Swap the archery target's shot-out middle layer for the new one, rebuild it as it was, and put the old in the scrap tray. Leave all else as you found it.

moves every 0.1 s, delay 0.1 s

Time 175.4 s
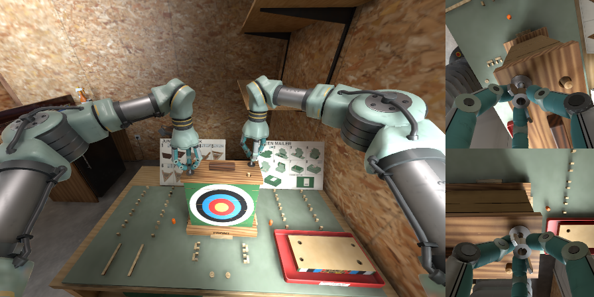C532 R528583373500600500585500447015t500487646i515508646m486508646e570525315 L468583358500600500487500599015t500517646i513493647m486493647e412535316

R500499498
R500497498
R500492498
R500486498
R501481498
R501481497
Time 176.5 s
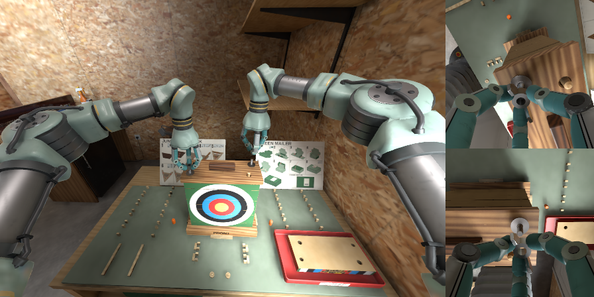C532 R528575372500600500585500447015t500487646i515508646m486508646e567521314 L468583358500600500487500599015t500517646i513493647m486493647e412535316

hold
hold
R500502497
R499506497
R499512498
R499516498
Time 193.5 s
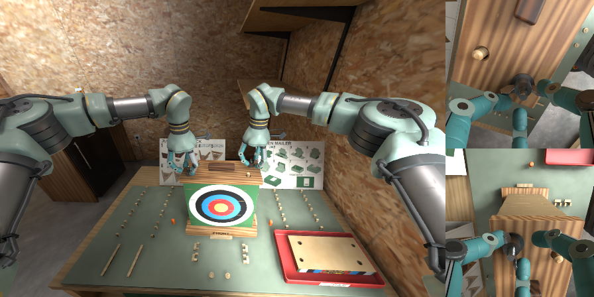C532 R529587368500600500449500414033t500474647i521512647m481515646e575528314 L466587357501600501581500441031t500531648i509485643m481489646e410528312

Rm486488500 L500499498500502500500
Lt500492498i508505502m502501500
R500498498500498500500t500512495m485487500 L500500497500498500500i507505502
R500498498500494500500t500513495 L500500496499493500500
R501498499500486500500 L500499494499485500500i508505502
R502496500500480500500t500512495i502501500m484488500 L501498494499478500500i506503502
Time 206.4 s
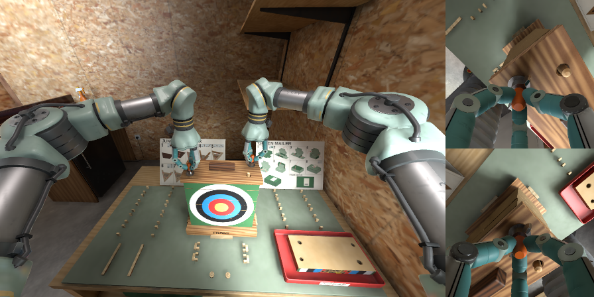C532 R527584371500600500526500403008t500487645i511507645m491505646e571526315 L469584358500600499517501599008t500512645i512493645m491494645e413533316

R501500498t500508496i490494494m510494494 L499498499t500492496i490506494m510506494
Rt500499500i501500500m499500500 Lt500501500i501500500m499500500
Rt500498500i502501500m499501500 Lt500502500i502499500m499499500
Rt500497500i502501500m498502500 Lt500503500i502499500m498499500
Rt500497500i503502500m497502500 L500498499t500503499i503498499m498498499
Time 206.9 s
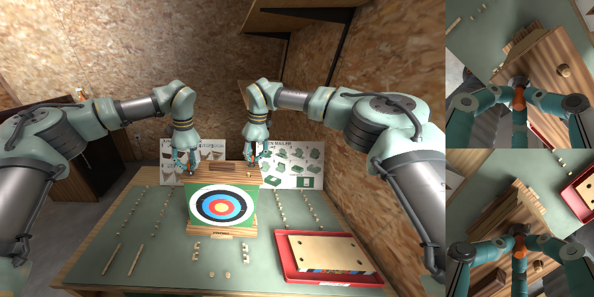C532 R527584371500600501526501403013t500484646i513508646m489506646e572526315 L469584358500600500517500599013t500514646i514492646m488493646e413533316

R500497499t500489500i509505500m489507499 L500496498t500510500i508495500m490494499
R500492498t500491501m489507500 L500492498t500509501i507496501m488493500
R501484496t500494501m492505501 L499485496t500507501i506497501m491495500
R503479493i503502501 L497479494t500503501m496498501
R509475487 L492475488m500500501
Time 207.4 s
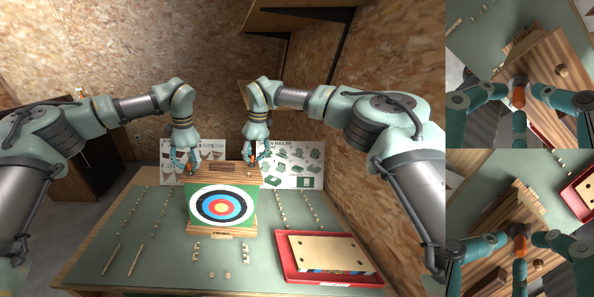C532 R528581371500600500526500403035t500474646i521513646m478513646e571524314 L468581358500600500517500599034t500524646i521488646m477487646e413530314

R514475480 L486474482
R521476472 L478476474t500501500
R525479467 L474479469
R527482465 L472483467
R525485468 L475485470
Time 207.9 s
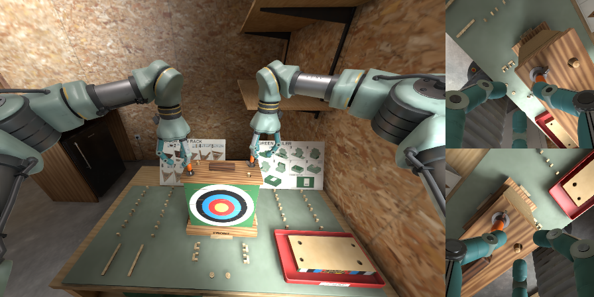C532 R535571362500600501526501403036t500474647i522513647m477513647e584516307 L460571349500600500517500599036t500526647i522487646m477487647e402525307

R519489475 L481489477
R512493484 L487492485
R506496491 L493496492
hold
hold
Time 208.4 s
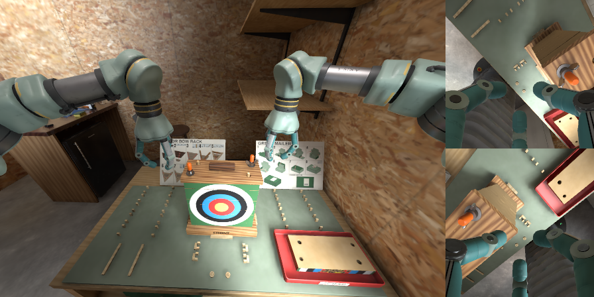C532 R542568354500600501526501403036t500474647i522513647m477513647e591515303 L453568342500600500517500599036t500526646i522487646m477487647e396524303

hold
hold
hold
hold
L501499498
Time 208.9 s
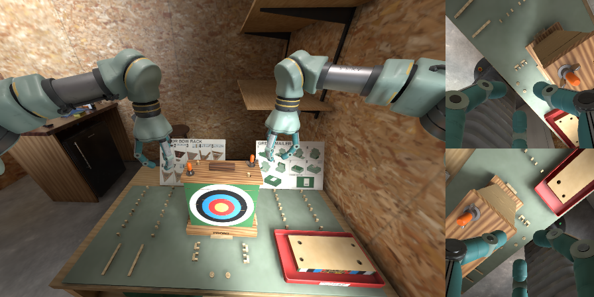C532 R542568353500600500526500403036t500474647i522513647m477513647e592514303 L453568341500600500517500599036t500526646i522487646m477487647e396524303

L501499498
R500499499
hold
hold
hold
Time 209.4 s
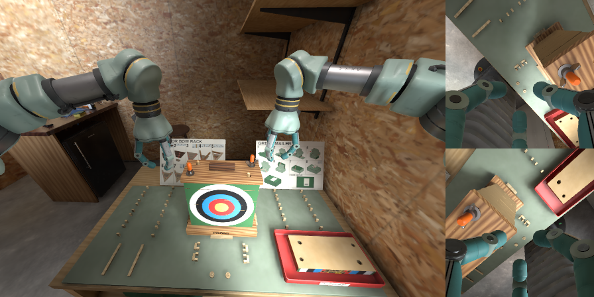C532 R542568354500600500526500403036t500474647i522513647m477513647e591514303 L453568341500600500517500599036t500526646i522487646m477487647e396524303

hold
hold
hold
hold
hold
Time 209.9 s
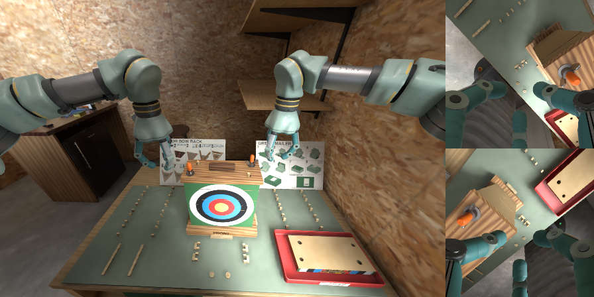C532 R542568354500600500526500403036t500474647i522513647m477513647e591514303 L453568341500600500517500599036t500526646i522487646m477487647e396524303

done
